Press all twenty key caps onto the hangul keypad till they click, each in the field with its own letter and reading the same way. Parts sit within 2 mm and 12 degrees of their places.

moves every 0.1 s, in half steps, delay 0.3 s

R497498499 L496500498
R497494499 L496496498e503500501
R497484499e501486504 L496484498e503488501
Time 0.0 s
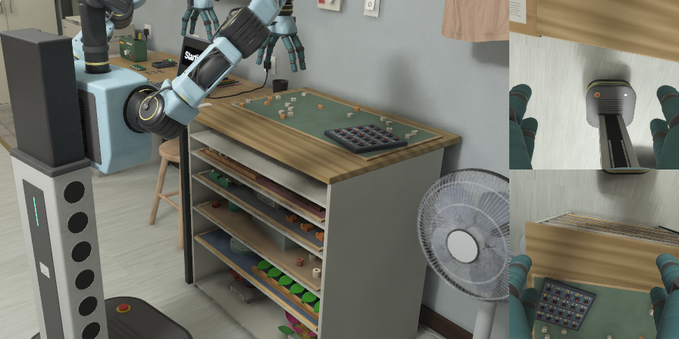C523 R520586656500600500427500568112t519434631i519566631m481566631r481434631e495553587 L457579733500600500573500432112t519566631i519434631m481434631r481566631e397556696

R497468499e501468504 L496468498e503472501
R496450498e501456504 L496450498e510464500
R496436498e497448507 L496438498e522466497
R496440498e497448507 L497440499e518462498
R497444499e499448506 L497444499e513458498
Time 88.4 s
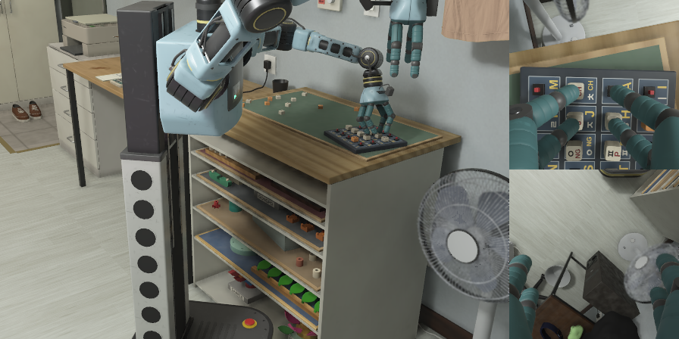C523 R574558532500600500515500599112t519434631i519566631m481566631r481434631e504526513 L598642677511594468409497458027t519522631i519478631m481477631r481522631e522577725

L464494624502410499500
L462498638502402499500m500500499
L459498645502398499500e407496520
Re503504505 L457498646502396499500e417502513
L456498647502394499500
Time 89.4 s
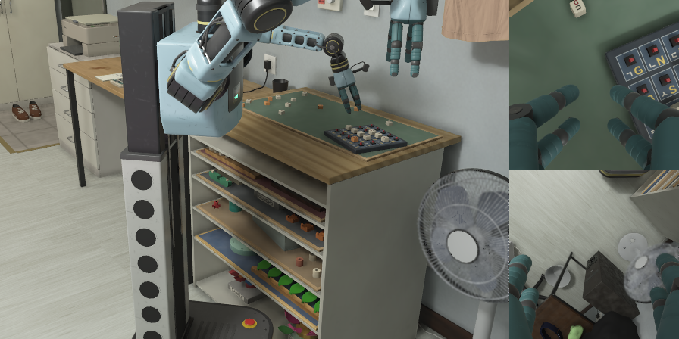C523 R574558532500600500515500599112t519434631i519566631m481566631r481434631e504527513 L584637728535594499508496400027t519522631i519478631m481478631r481522631e489575734

L448500640504398502500e511502502
L450504632504404502500e521500502
L456516613504416502500e529502500
L465528590504430502500e536504499
L474540564503450501500e535504498
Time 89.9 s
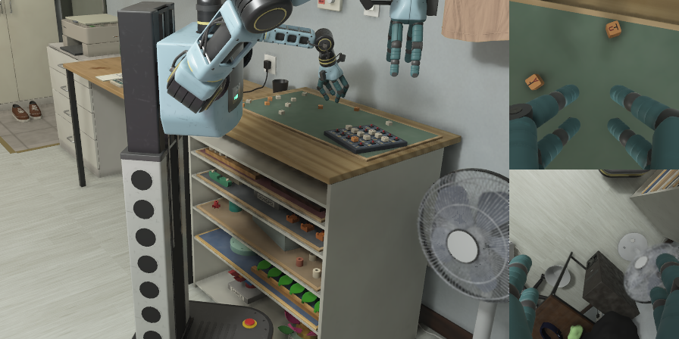C523 R574558532500600500515500599112t519434631i519566631m481566631r481434631e504527513 L573637760524594526577498436027t519522631i519478631m481478631r481522631e485574734

L482544541503466501500e532504497
L490540521e522504497
L494532509e516506499
L497524499
L499514498
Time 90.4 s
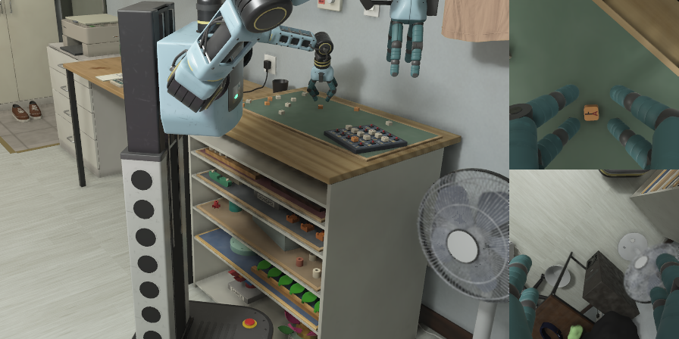C523 R574558532500600500515500599112t519434631i519566631m481566631r481434631e503527513 L565644780508594534598499480027t519522631i519478631m481478631r481522631e491575734

L499508498
hold
hold
hold
hold
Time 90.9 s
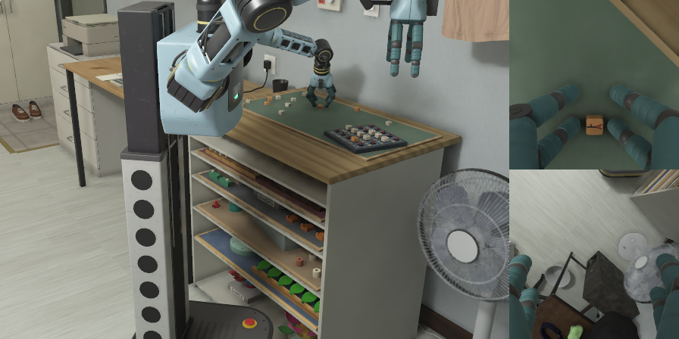C523 R574558532500600500515500599112t519434631i519566631m481566631r481434631e503527513 L565649781506593535599500483027t519522631i519478631m481478631r481522631e493576734

hold
L498496497
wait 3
L499498498498498501500t500496500i500505500m500505500r500496500
L499500498496498501500
Lt500496500i500505500m500505500r500496500
Lt500496500i500505500m500505500r500496500
Lt500496500i500505500m500505500r500496500
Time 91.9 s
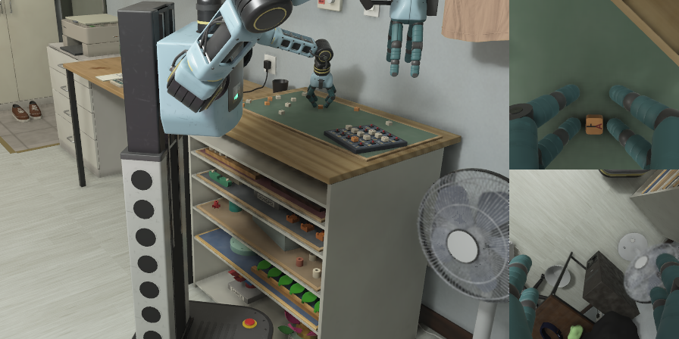C523 R574558532500600500515500599112t519434631i519566631m481566631r481434631e503527513 L565649781506594535599500483024t519520631i519480631m481480631r481520631e493576734

Lt500496500i500505500m500505500r500496500
Lt500496500i500505500m500501500r500501500
L499496498t500496500i500505500r500501500
L499486498t500496500i500505500
L499472496500504500500t500496500i500505500
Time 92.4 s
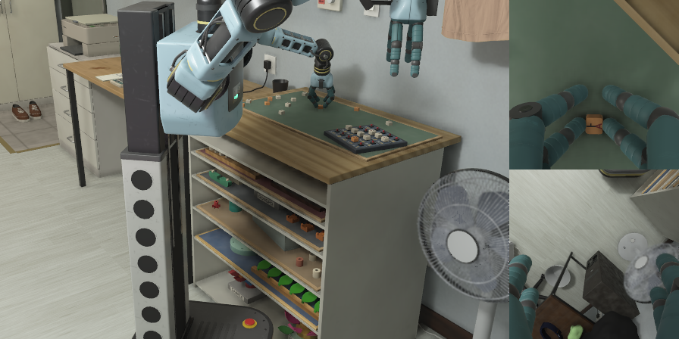C523 R574558532500600500515500599112t519434631i519566631m481566631r481434631e503527513 L565650781506594534599500484011t519514631i519487631m481485632r481516631e494576734

L504454478500516500500t500496500i500505500
L512442453500530500500t500496501i500504500
L524444418500554500500t500496501
L535454389500574500500t500498499i500505498m500506498r500495499
L544470363500590500500t500489493i500519489m500520491r500481492
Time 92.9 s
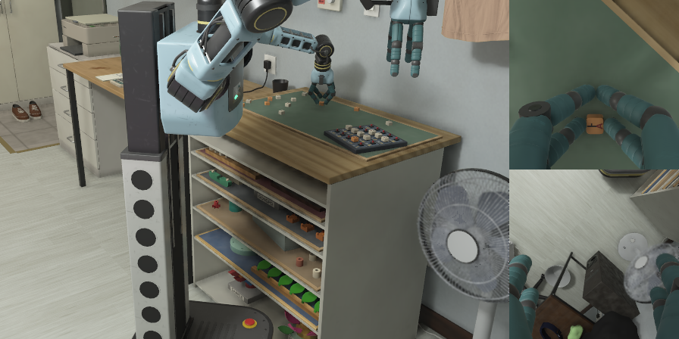C523 R574558532500600500515500599112t519434631i519566631m481566631r481434631e503527513 L566644779507594533598500478000t519509631i519494631m481485632r481518631e492575734

L547486346500600500500t500495496i500512494m500512495r500489496e484502501
L547496339500604500500t500499499i500505498m500505499r500496499e498504501
L546498335500606500500i500504498m500504499r500496499e511504502
L545498333497608499500i500503498e524504500
L542500332497608499500t500498499m500505498
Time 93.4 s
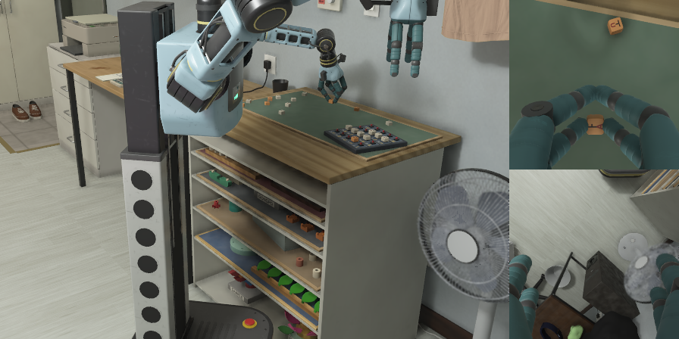C523 R574558532500600500515500599112t519434631i519566631m481566631r481434631e504527513 L575637752525594524568501427000t519507630i519496631m481487631r481516631e486574734

L541500331497608499500
L540498332498608501500
L537498331498608501500
L536498334497608499500
L533500339497604499500t500499499
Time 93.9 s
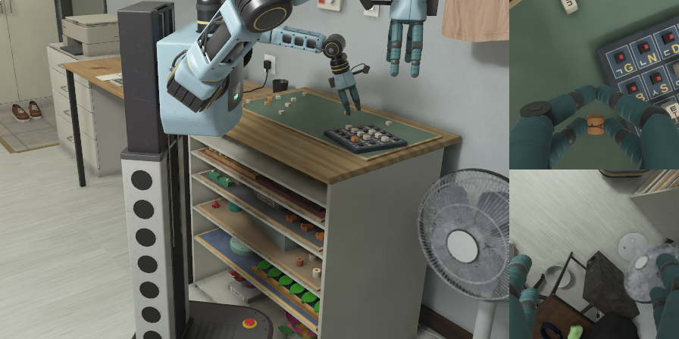C523 R574558532500600500515500599112t519434631i519566631m481566631r481434631e504527513 L585637716534594499494501400000t519508630i519495631m481486631r481517631e491575734

L529500349497598499500
L524498369497584499500e594502464
L518500393499570498500e582498463
L512514422499550498500
L508528448499534498500
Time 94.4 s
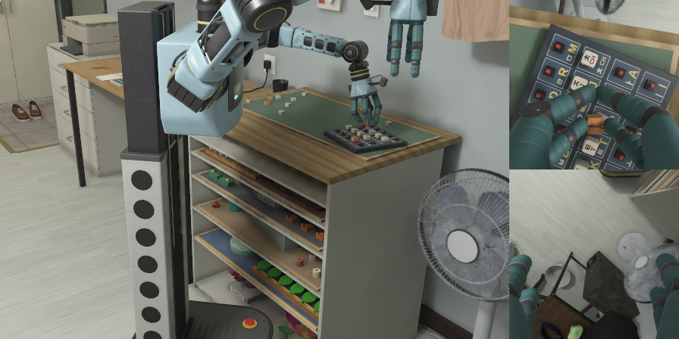C523 R574558532500600500515500599112t519434631i519566631m481566631r481434631e503527513 L593637681523594475426500433000t519508630i519495630m481486631r481517631e511576730

L503524473
L499514488500508500500
hold
hold
hold
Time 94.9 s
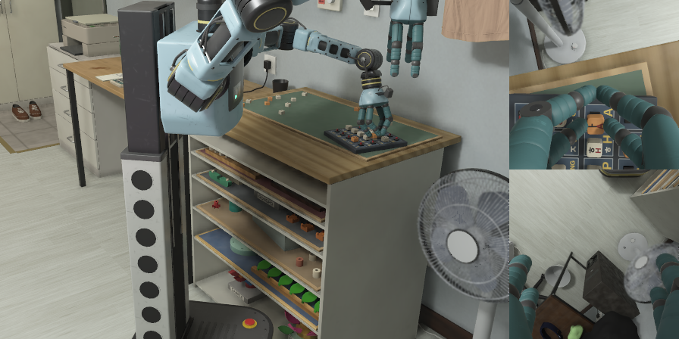C523 R574558532500600500515500599112t519434631i519566631m481566631r481434631e503526513 L596641667514594469409500459000t519509630i519495630m481486631r481517631e523577724

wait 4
Lt500498499
hold
hold
hold
Lt500498500
Lt500497500i500504499
hold
hold
L498506501500502500500t500498499i500504498
L499514503
L499518503
L499518503
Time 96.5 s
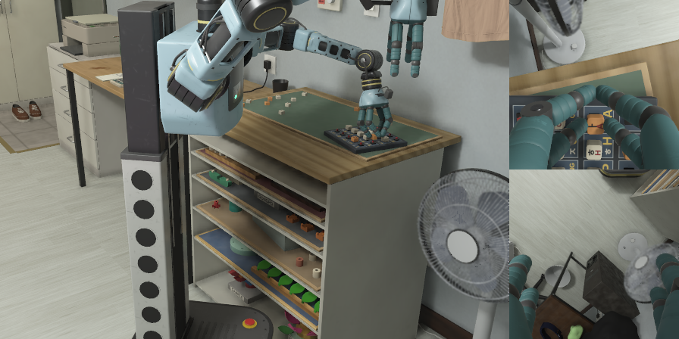C523 R574558532500600500515500599112t519434631i519566631m481566631r481434631e503526513 L596641667514594469408500460000t519508631i519495631m481486631r481517631e524577724

hold
hold
hold
hold
L497500499497500499500t500499499
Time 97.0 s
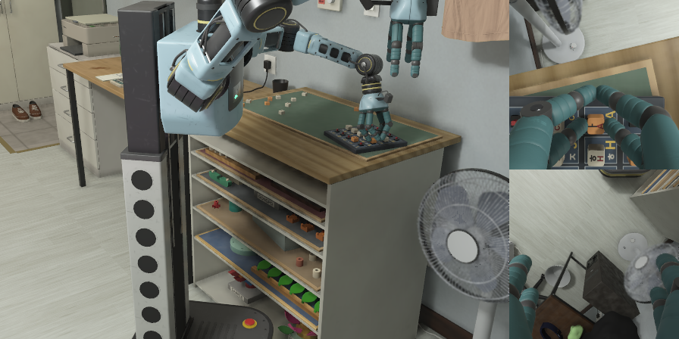C523 R574558532500600500515500599112t519434631i519566631m481566631r481434631e503526513 L596645668513594469408500460000t519508630i519495631m481487631r481517631e524578724

L497500499496500498500t500502500i500498499m500501499r500498499
L497500499499500498500t500509501i500489501m500496500r500502500
Lt500513501i500483501m500492500r500505500
L498498501503500501500t500512500i500484501m500492500r500505500
L497492499t500507500i500490500
L496480498m500497500
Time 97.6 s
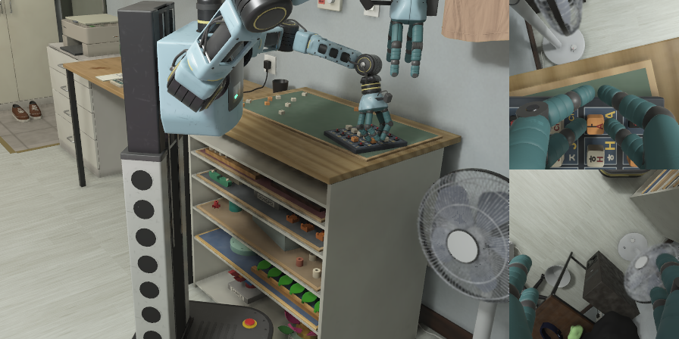C523 R574558532500600500515500599112t519434631i519566631m481566631r481434631e503526513 L596645668514594468408500460006t519513631i519490631m481485631r481518631e524578724

L492470496
L478474489
L464486483
L467502484
L479512490
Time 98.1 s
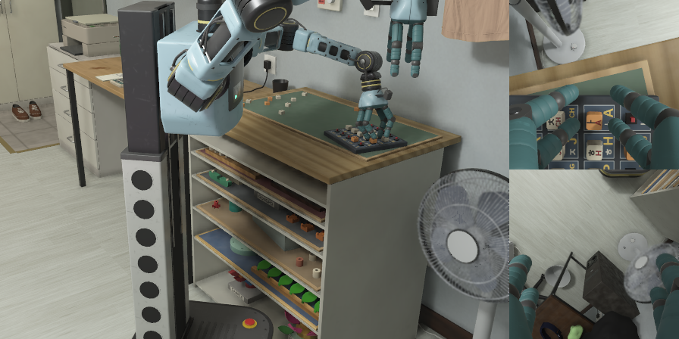C523 R574558532500600500515500599112t519434631i519566631m481566631r481434631e503526513 L595642667514594469408500460028t519522631i519478631m481478631r481522631e523577724

L491520497
L496524498
L497522499
hold
Lm500500502
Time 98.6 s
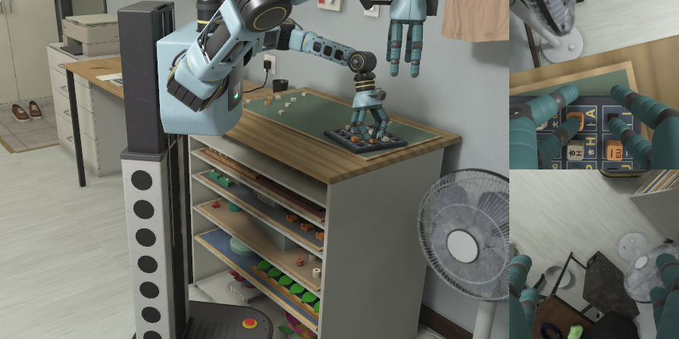C523 R574558532500600500515500599112t519434631i519566631m481566631r481434631e503526513 L591642665515594469408501460028t519522631i519478631m481478630r481522631e521577726

Lm500500503
hold
L494516499m500499504
L494504499m500498504
L497488502496498505500
L509474520495486503500
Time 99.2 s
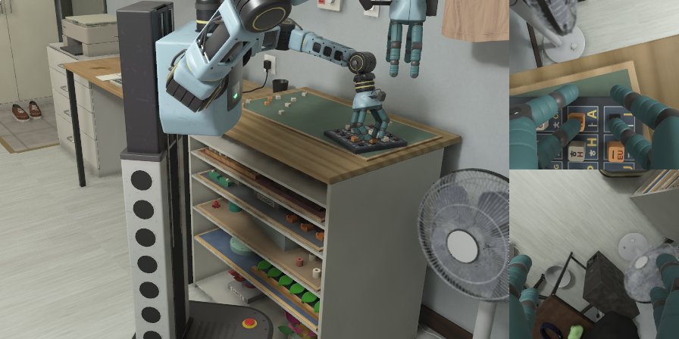C523 R574558532500600500515500599112t519434631i519566631m481566631r481434631e504526513 L591642665516594470408503460028t519522631i519478631m481479629r481522631e521577726

L522464543497468502500
L539470575497444499500m500500499
L551482603497424499500m500501498
L566492627499406498500
L573498642499396498500
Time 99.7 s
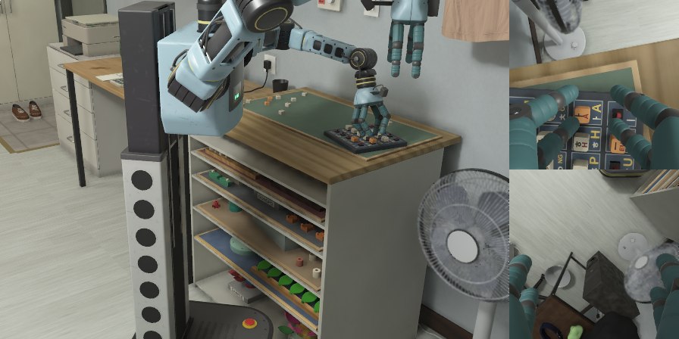C523 R574558532500600500515500599112t519434631i519566631m481566631r481434631e503526513 L593639668516594470412501453028t519522631i519478631m481477633r481522631e520577726

L576500649499390498500
L573500651502390499500
L568498648502392499500e535496483
L562500639503398498500e542496476
L553512619502412496500e548500472
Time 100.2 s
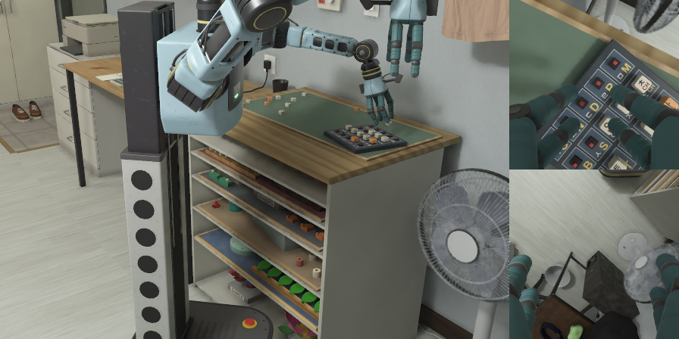C523 R574558532500600500515500599112t519434631i519566631m481566631r481434631e503526513 L607637696532594486461499408028t519522631i519478631m481478631r481522631e517576728

L542528597503428498500
L530540569503446498500
L520544547503464498500
L510540525503480498500
L502534511
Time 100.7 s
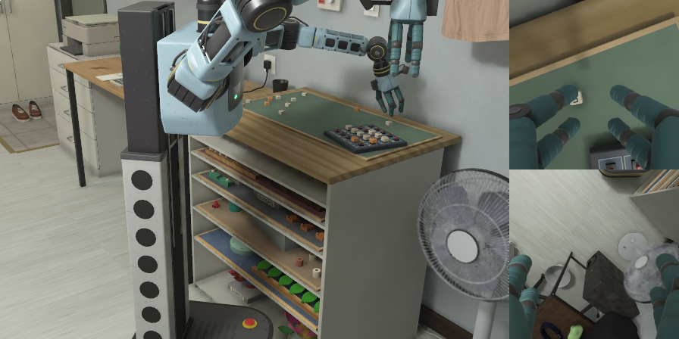C523 R574558532500600500515500599112t519434631i519566631m481566631r481434631e503526513 L620640725533594510531499405028t519522631i519478631m481478631r481522631e526576723

L498524501
L499516498
hold
hold
hold
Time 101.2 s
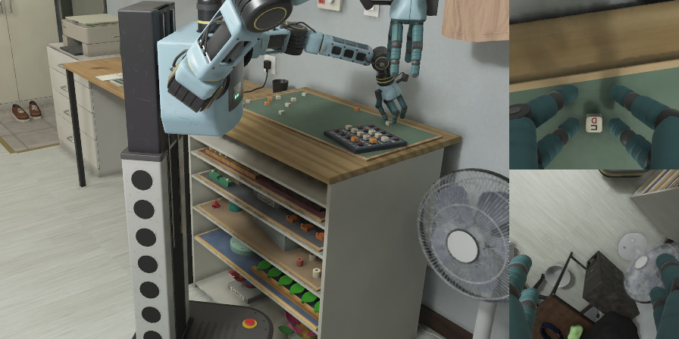C523 R574558532500600500515500599112t519434631i519566631m481566631r481434631e503526513 L623648732532593516547500412028t519522631i519478631m481478631r481522631e530579719

hold
L496498498498500501500t500495500i500505500m500505500r500495500
L496500498498500504500
Lt500495500i500505500m500505500
Lt500495500i500505500m500505500r500495500
Lt500495500i500505500m500505500r500495500
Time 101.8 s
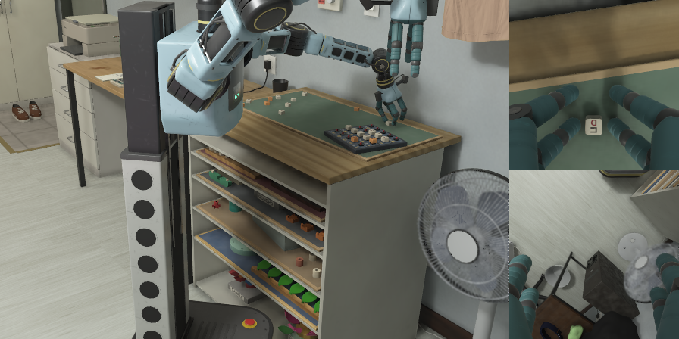C523 R574558532500600500515500599112t519434631i519566631m481566631r481434631e503526513 L623649732531594516547500412025t519520631i519479631m481480631r481520631e531580719

Lt500495500i500505500m500505500r500495500
Lt500495500i500505500m500501500r500501500
L499496498t500495500i500505500r500501500
L499486498t500495500i500505500m500500499
L496474498500496500500t500495500i500505500
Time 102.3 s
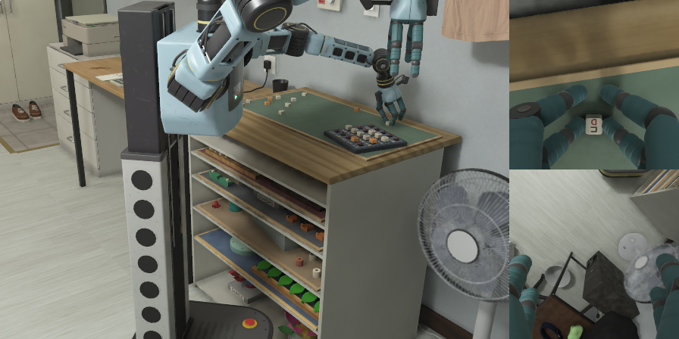C523 R574558532500600500515500599112t519434631i519566631m481566631r481434631e503526513 L623650731530594516547500412010t519513631i519486631m481484632r481516632e531580718

L494462495502484499500t500495500i500505500
L490456490502468499500t500499499i500501499m500502499r500497499
L486456480500444500500t500493496i500511494m500513495r500486495
L480460475500422500500t500490494i500516491m500518493r500481492
L477466467500404500500t500489494i500518490m500520491r500479491
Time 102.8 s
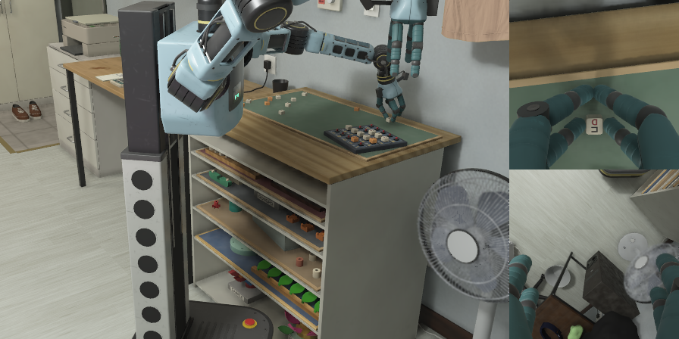C523 R574558532500600500515500599112t519434631i519566631m481566631r481434631e503526513 L623645731529594518551500414000t519506632i519492632m481484631r481517632e531579719

L474472462500394500500t500496498i500508496m500510496r500490496
L473480460500388500500t500500499i500502499m500504499r500496499
L469490458501386502500t500501500
L469496456501386502500i500502499e552498445
L470498453501386502500t500499500i500502499r500495498
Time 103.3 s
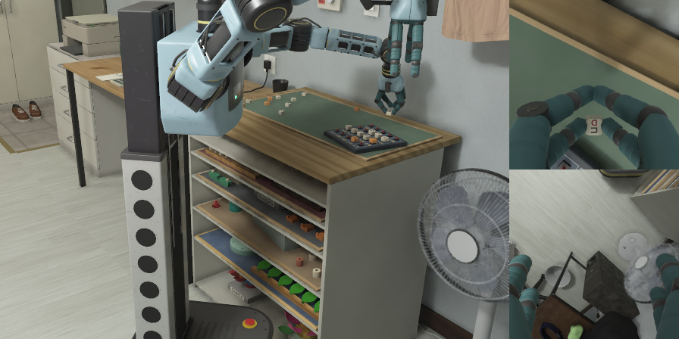C523 R574558532500600500515500599112t519434631i519566631m481566631r481434631e503526513 L618638725514594531593499462000t519505630i519494630m481486631r481515631e534576716

L472496452500386500500
L470498450500386500500
L471498447498386501500
L473498446498386501500t500498499
L474500445498388501500
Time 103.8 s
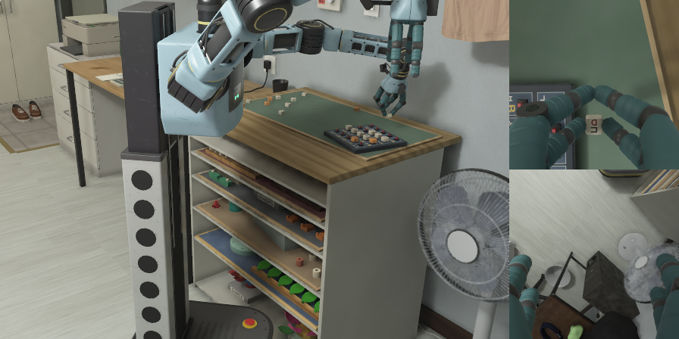C523 R574558532500600500515500599112t519434631i519566631m481566631r481434631e503527513 L612637716485594530589499546000t519507630i519493630m481485631r481515631e543576706

L475500447501388502500i500503499
L478498447501392502500
L480500450500396500500t500498500
L484502455498410501500
L488508465498426501500
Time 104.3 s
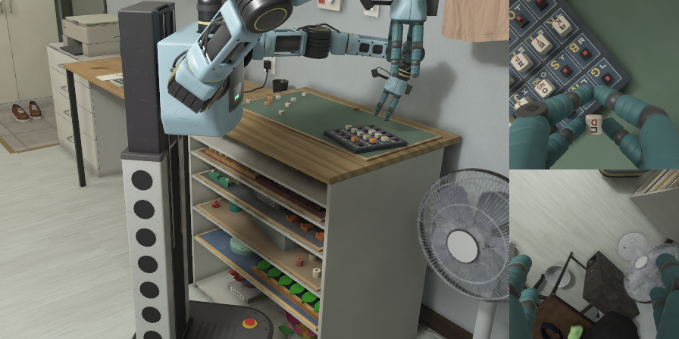C523 R574558532500600500515500599112t519434631i519566631m481566631r481434631e503527513 L606637703467594508523500597000t519506630i519493630m481485631r481515631e548578699

L491518472498446501500t500498499
L493524483500464500500
L495518489499480498500
hold
hold
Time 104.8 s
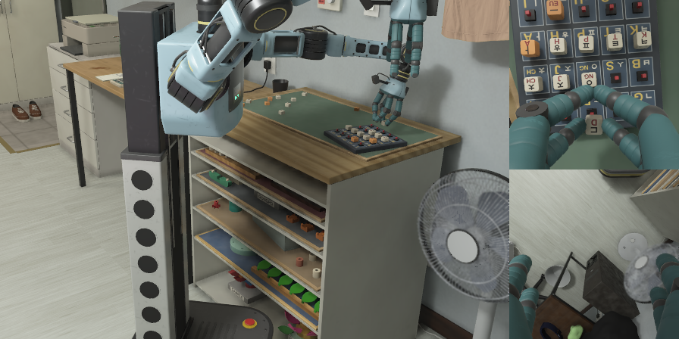C523 R574558532500600500515500599112t519434631i519566631m481566631r481434631e503527513 L604639695468594488465500594000t519506630i519493630m481485631r481515631e545580702

hold
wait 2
L496498501
hold
hold
L497500499
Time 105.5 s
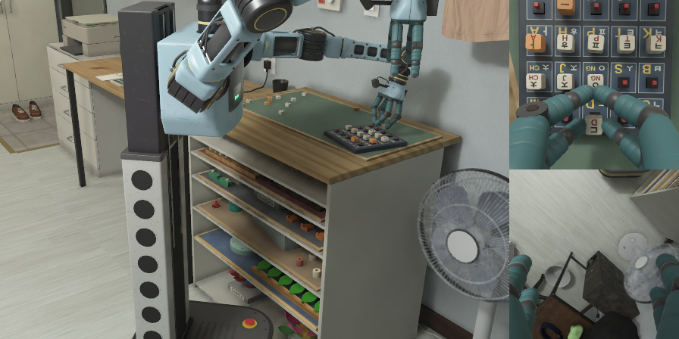C523 R574558532500600500515500599112t519434631i519566631m481566631r481434631e503527513 L604641694469594486459500591000t519506630i519493630m481485631r481515631e544581704

hold
hold
L497498499
L497500499
L494504499
L494510499
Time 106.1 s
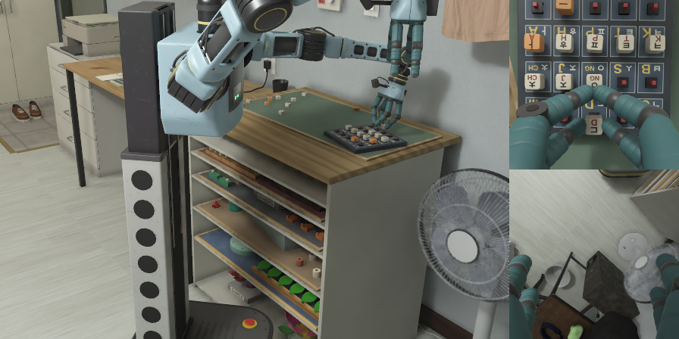C523 R574558532500600500515500599112t519434631i519566631m481566631r481434631e503527513 L604641694469594486459500591000t519506630i519493630m481485631r481515631e544581704

L494514499
L496512498
hold
hold
hold
L497498499499502503500
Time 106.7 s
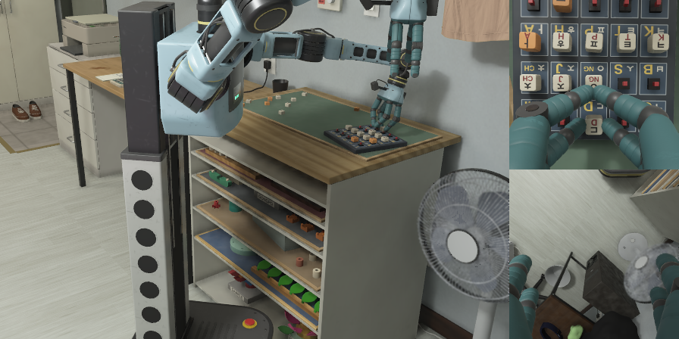C523 R574558532500600500515500599112t519434631i519566631m481566631r481434631e503527513 L603644694469594486459500591000t519506630i519493630m481485631r481515631e544582704

Lt500503500i500499500m500502499r500498499
Lt500510501i500491501m500497500r500503500
L497498499501500497500t500515501i500486501m500494500r500506500
L497496499i500487501m500493500r500506500
L497492499t500508500i500491500m500495500r500505500
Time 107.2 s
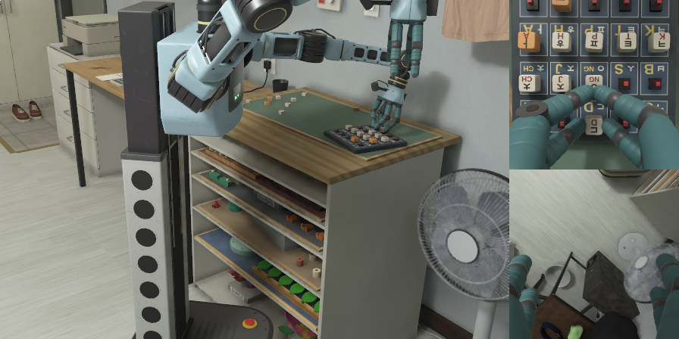C523 R574558532500600500515500599112t519434631i519566631m481566631r481434631e503527513 L603644694468594486460500592000t519507630i519493630m481485631r481515631e545583703

L496482501
L493476505r500501500
L488480518
L484490530
L486502529
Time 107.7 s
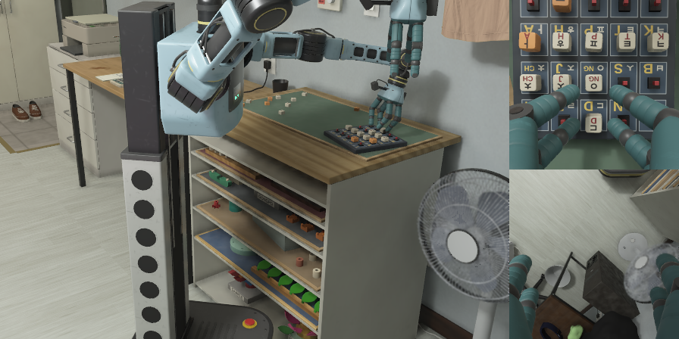C523 R574558532500600500515500599112t519434631i519566631m481566631r481434631e503527513 L603643694469594486460500592027t519522631i519479631m481478631r481522631e544582704

L490512517
L495520506
L496522501
L496520501
hold
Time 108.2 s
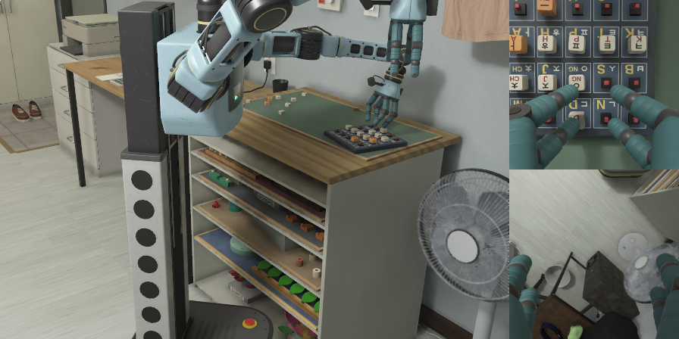C523 R574558532500600500515500599112t519434631i519566631m481566631r481434631e503527513 L601642699469594486460501592028t519522631i519478631m481478631r481522631e542581707

hold
Lm500498503
hold
L496514505m500497504
L496502505
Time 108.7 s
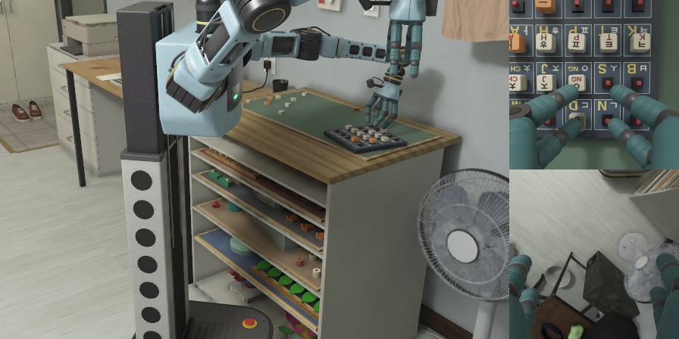C523 R574558531500600500515500599112t519434631i519566631m481566631r481434631e503527513 L601643698470594485460502592028t519522631i519478631m481480629r481522631e542582707

L495486503503502505500m500496504
L491474494503514505500
L488464482502530503500
L480468468501552502500m500501499
L475480457500572500500m500502498
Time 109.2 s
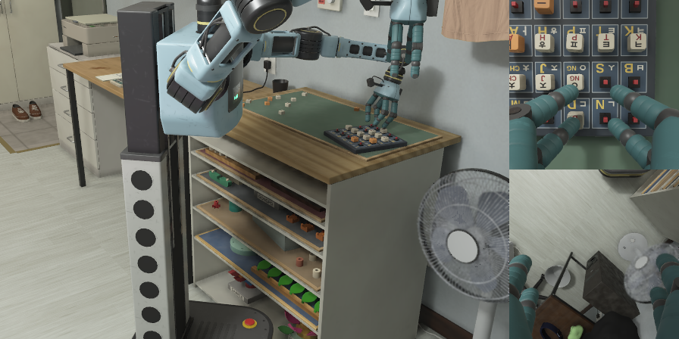C523 R574558532500600500515500599112t519434631i519566631m481566631r481434631e504527513 L601642699469594486461501592028t519522631i519478631m481477632r481522631e542582707

L474492448500588500500
L474498445500598500500
L476498441500602500500
L476498441500604500500e504490495
L478498443500600500500e507490493
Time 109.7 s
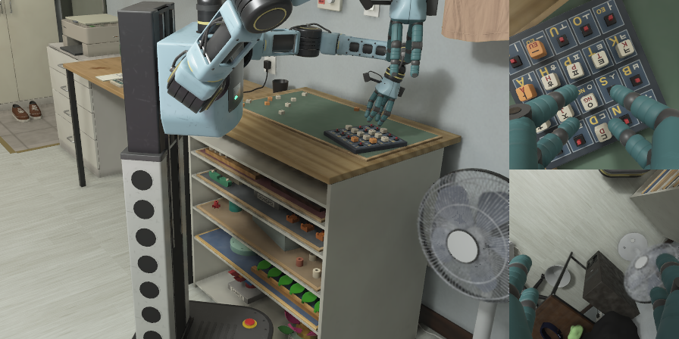C523 R574558532500600500515500599112t519434631i519566631m481566631r481434631e503527513 L597637691466594503508500600028t519522631i519478631m481478632r481522631e541579708

L479498444501594502500e504488495
L483502451501582502500
L487504460498568501500
L490514471498548501500
L492524481498532501500
